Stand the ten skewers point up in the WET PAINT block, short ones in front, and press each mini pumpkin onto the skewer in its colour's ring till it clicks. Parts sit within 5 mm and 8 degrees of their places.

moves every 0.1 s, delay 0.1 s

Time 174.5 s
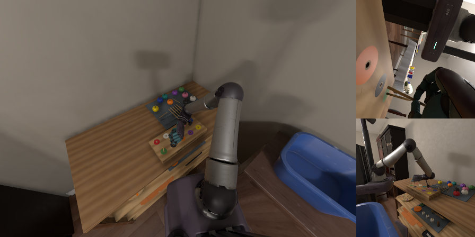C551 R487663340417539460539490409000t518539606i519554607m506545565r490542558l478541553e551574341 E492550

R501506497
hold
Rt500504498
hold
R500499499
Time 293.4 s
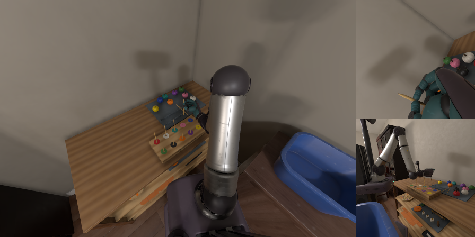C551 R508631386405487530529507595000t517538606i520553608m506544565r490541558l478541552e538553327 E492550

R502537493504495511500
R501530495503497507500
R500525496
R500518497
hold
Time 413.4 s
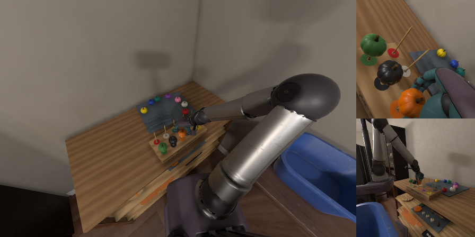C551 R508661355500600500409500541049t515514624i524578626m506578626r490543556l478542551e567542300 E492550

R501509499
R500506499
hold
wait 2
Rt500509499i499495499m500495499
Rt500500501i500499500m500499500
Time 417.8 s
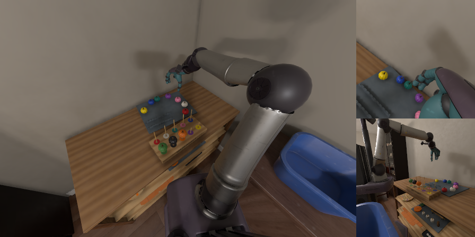C551 R493602406481598503433485573072t515503625i524591626m507590625r490540566l479539559e549540306 E492550

R485528569501517508500
R487536567501517508500
R489544562501516508500
R491550559501516508500
R493556554501515507500
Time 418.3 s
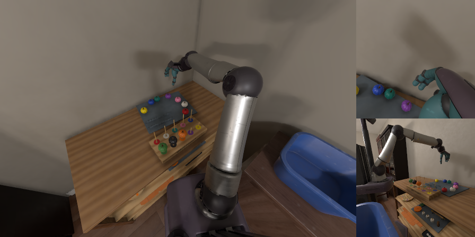C551 R487614433471595508454479586072t515503625i524591626m507590625r490540566l479539559e544553326 E492550

R494560551501514507500
R495563547501514506500
R496566544501514506500
R497568541501513506500
R498570538501513506500
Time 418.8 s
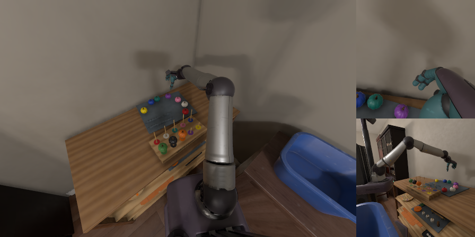C551 R483638453465593514473476593072t515503625i524591626m507590625r490540566l479539559e537573342 E492550

R500570534501512506500
R499567530500512505500
R499556522500509504500
R498544515501506503500
R499527508
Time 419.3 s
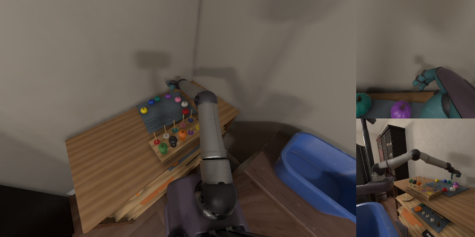C551 R482663466461590519489475596072t515503625i524591626m507590625r490540566l479539559e531595351 E492550

hold
hold
hold
hold
R499509501
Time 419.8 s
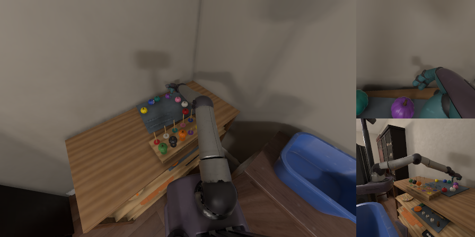C551 R482668468460589521491474596072t515503625i524591626m507590625r490540566l479539559e531599351 E492550

R496518504
R493527506499500500500
R491529507
R492526506
R493522505
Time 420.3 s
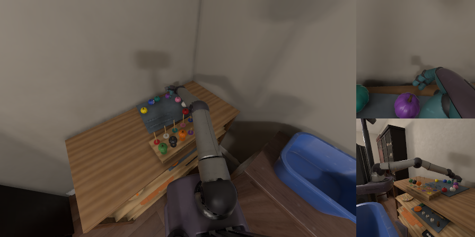C551 R479678470460590519490475596072t515503625i524591626m507590625r490540566l479539559e526610353 E492550

hold
R498507500
hold
Rt500504500i500496500m500495500
Rt500504500
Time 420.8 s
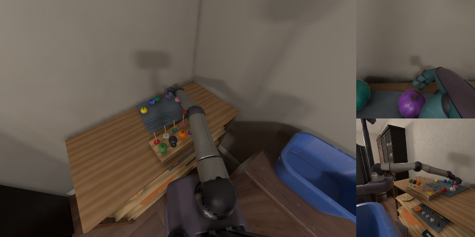C551 R478681471460590520491475596071t515504625i524590626m507590625r490540566l479539559e524616353 E492550

Rt500504500i500496500m500495500
Rt500505500i500495500m500495500
Rm500495500
Rt500505500i500495500m500495500
Rt499505500i500495500m500495500
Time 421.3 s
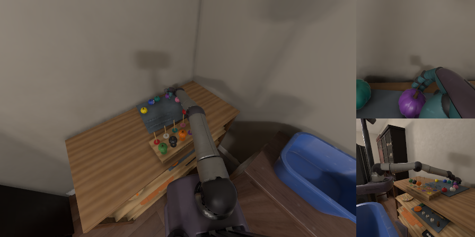C551 R478681471460590519490475596060t516507624i524583626m506581625r490540566l479539559e524616353 E492550

Rt499505500i500495500m500495500
Rt499505500i500495500m500495500
Rt499505500i500495500m500495500
Rt500505500i500495500m500495500
Rt500502500i500499500m500499500
R501499499t500509500i499497500m500497499r500500499l500500499
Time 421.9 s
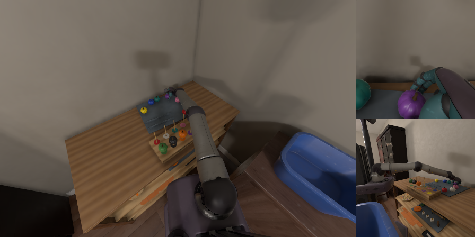C551 R478681471460590520491475596050t515510624i524576626m506574626r490540566l479539559e524616353 E492550

Rt500516499i499494499m500495498r500500497l501500497
R501498499t501519497i499491498m500492497
R501492499r500500497
R501486499t501519497i499489498m500491497r500500497l501500498
R501478499m500491498r500500497l500500498
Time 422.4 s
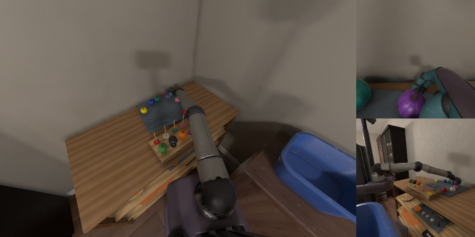C551 R478680471460590520491475596047t516512624i524576625m507574625r490540562l479539556e525615353 E492550

R501477498r500500497l500500498
R501481498r500500497l500500498
hold
Rr500501498l500501498
hold
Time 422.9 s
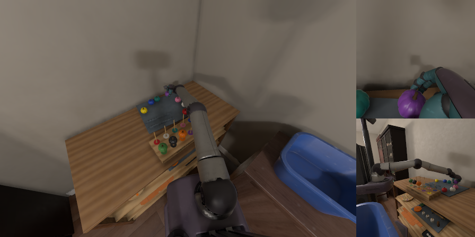C551 R478674471460590520491475596047t516512624i524575625m507574625r491540558l479540553e525609353 E492550

hold
Ri499490499r499501499l500501499
hold
hold
R501498498r500501499l500501499
hold
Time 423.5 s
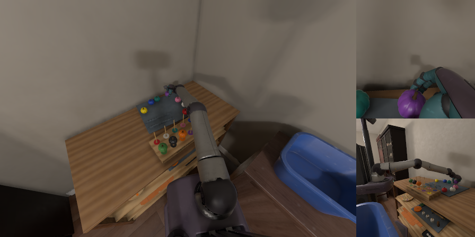C551 R478674471460590520491475596047t516512624i524575626m507574625r490541557l478541551e525609352 E492550

hold
Rr500502499
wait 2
R503489494
R506478487
R512464475
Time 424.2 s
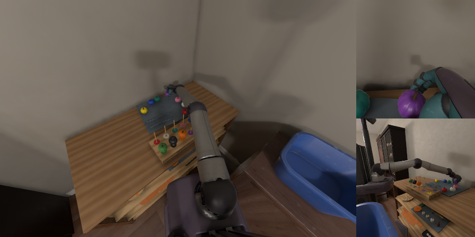C551 R478673470460590520491475596047t516512624i524575626m507574625r490543556l478542551e527605352 E492550

R516456464
R520452455
R522452450
R523454447
R524456445
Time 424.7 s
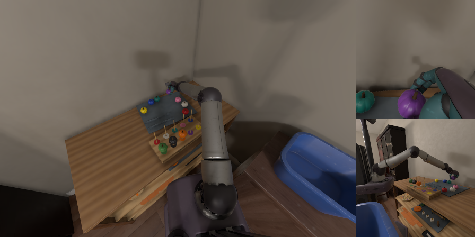C551 R485656456460589521491474596047t516512624i524575626m507574625r490543556l478542551e540576343 E492550

R524458444
R525461442
R526463441
R526466440
R527469439
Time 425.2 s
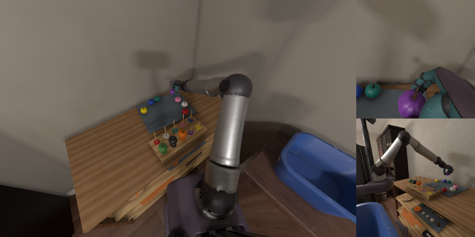C551 R495640434460589521491474596047t516512624i524575626m507574625r490543556l478542551e553555326 E492550

R527473438
R528477436
R528481435
R529487434
R529493434
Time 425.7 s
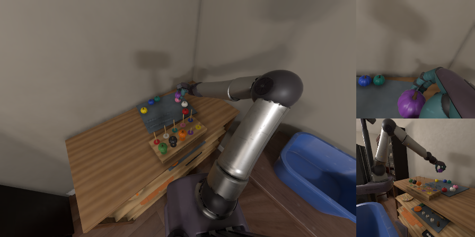C551 R505630409460590521491474596047t516512624i524575626m507574625r490543556l478542551e565543304 E492550

R529501434
R529508435
R528518437
R526527440
R523536447
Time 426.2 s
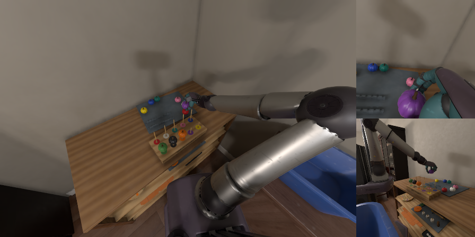C551 R517633384461590520491474596047t516512624i524575626m507574625r490543556l478542551e580543284 E492550

R519541454
R514540466
R510535476500500500500
R506530485
R504525490
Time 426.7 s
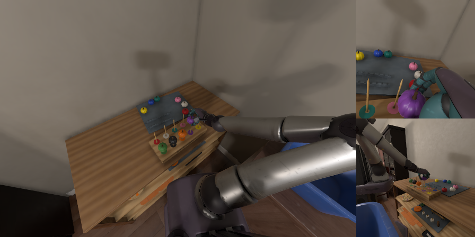C551 R523648369460589520491474596047t516512624i524575626m507574625r490543556l478542551e594554282 E492550

R502517494
hold
hold
hold
hold
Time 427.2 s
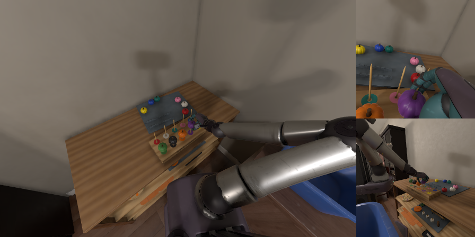C551 R524653367460590520491474596047t516512624i524575626m507574625r490543556l478542551e597557284 E492550

hold
hold
hold
R499500500
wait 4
R500504500
R500508501
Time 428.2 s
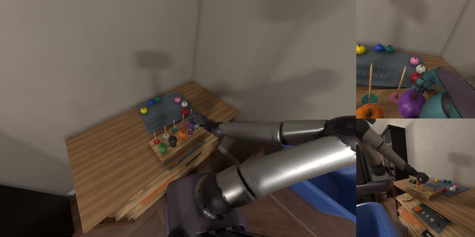C551 R524654367460590520491474596047t516512624i524575626m507574625r490543556l478542551e597557285 E492550

R500512501
R500513500
R500513499
R500513499
R500513499
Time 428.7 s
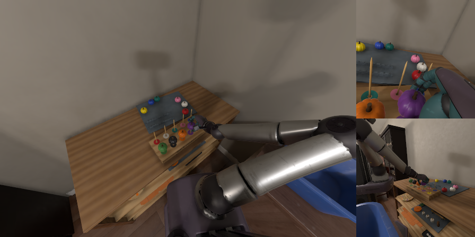C551 R524659367460590520491474596047t516512624i524575626m507574625r490543556l478542551e600562289 E492550

R499513499e510516508
R500511499e509515507
R500509499e507513506
R500506499e504507504
Re502504503
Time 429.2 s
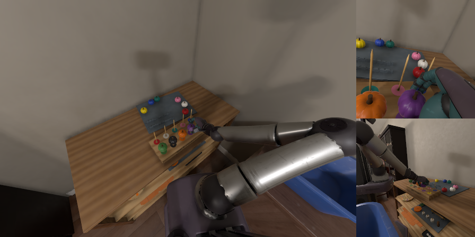C551 R524663367460590520491474596047t516512624i524575626m507574625r490543556l478542551e603567291 E492550

hold
hold
hold
R500502499
R500503499
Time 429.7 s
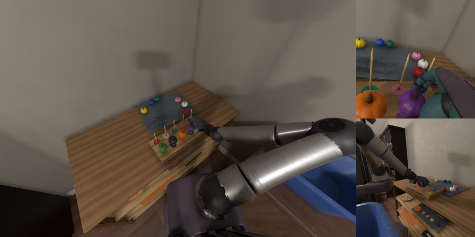C551 R524663367460589520491474596047t516512624i525576626m507574625r490543556l478542551e603567292 E492550

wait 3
Rt500509499i499494499m500496499
Rt499500500i500499500m500499500
Rt500498500i500502500m500502500
Rt500496500i500504500m500504500
Rt500490500i500513500m500514500r500499502l500499501
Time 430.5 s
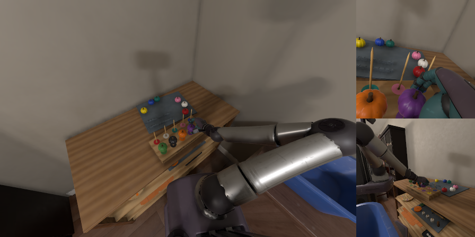C551 R524664367460590520491474596050t516511624i525577626m507575625r490543556l478542551e603568292 E492550

Rt499490500i499513500m500515500r500496504l501497503
Rt499495500r500499505l500499504
Rr500499503l500499503
Rm499501500r500500506l501499506
Rt499501500
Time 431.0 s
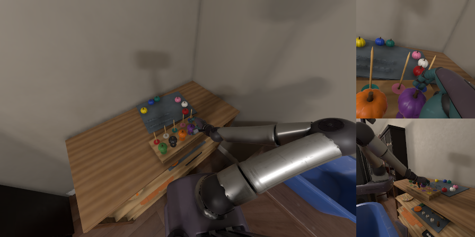C551 R524664367460590520491474596073t516502624i524591626m507590625r490541561l478540555e603568292 E492550

Rr500499504
Rr500500502
hold
hold
R500487499
R499473500500498499500
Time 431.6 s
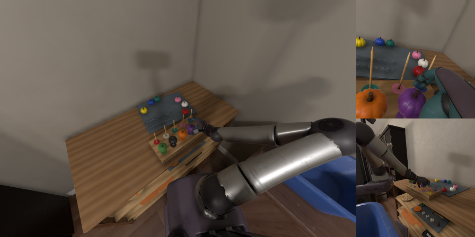C551 R524663367460590520491474596072t515503624i524591626m506590625r490540566l479539559e603567292 E492550

R494455503500495497500
R486443506499492494500
R475439512499490493500
R464440516499489492500i500499500
R454447523498488491500
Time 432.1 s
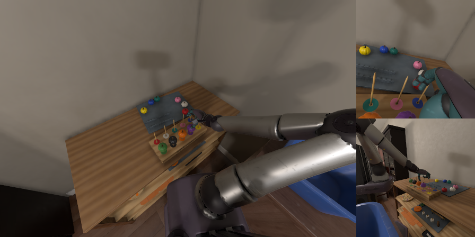C551 R518643370465592516480476595072t515503624i524591626m506590625r490540566l479539559e585546283 E492550

R447455527498487491500
R442466531499487491500
R439475533499487491500e444487532
R439485535499487492500e452496540
R440493535499488492500e456503544
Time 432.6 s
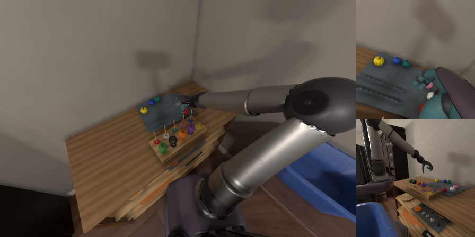C551 R497630382475597508460483590072t515503624i524590626m506590625r490540566l479539559e561536292 E492550

R440502536500489492500e457508549
R438509536500489492500
R437516536500489492500
R438521536500489492500
R439526535500490492500
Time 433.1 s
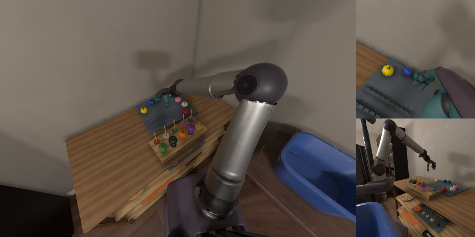C551 R473634397485599503445489583072t515503624i524590626m506590625r490540566l479539559e544542312 E492550

R441530535500490492500
R442534534500490493500
R444537534500490493500
R446540533500491493500
R448543532499491494500
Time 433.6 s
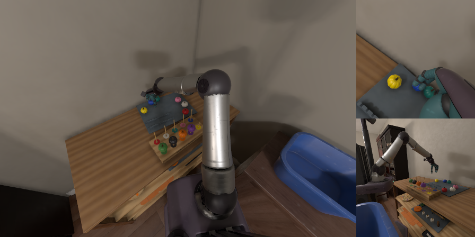C551 R450647411495600501434496575072t515503624i524590626m506590625r490540566l479539559e525558331 E492550

R450545531500493495500
R454546530500495497500
R462542525
R472536518
R484525511
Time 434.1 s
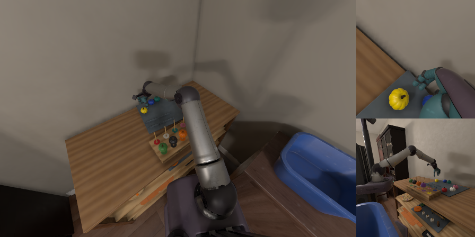C551 R433664422501600499429501570072t515503624i524590626m506590625r490540566l479539559e509582342 E492550

R493514505
hold
hold
hold
hold
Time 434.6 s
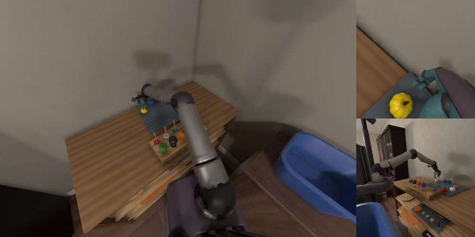C551 R431668423500600500429500570072t515503624i524590626m506590625r490540566l479539559e507586343 E492550

hold
hold
R502498499
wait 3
R500509500
R499519501
R498529501
